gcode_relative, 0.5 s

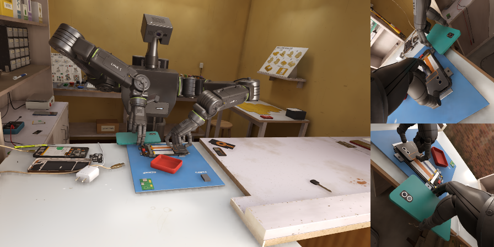R 399 -38 24, -12 -10 -99, 98 14 -13, 72, tips 11 -3 105, 20 82 105, 5 82 105, -9 36 47, -19 35 43. L 469 109 18, -1 4 -100, -15 99 4, 27, tips 11 -13 94, 16 -67 92, 5 -38 54, -8 -35 48, -18 -35 43. Base. Camera 1260 -37 375, -93 19 -31, 16 98 12

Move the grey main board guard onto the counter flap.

T1 G91 G1 X0.5 Y0.4 Z-0.2 A0.0 B0.0 C0.0 S57.0
T1 M100 (thumb) 1.4 -0.6 0.0
T2 G91 G1 X0.6 Y0.3 Z5.0 A0.1 B-0.1 C0.2 S0.0
T2 M100 (thumb) 0.0 -2.9 -2.8
T2 M100 (index) 0.0 2.0 0.8
T2 M100 (middle) 0.0 0.0 -1.3
